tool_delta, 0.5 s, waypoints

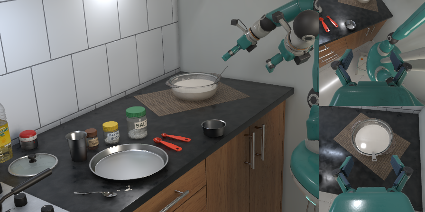R 263 507 1962, -68 65 34, 45 0 89, 96. L 342 362 1301, -1 59 80, 93 -30 23, 96. Camera 707, -2 34 94, 100 6 0

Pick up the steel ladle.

R484505526502500498453 L500500500
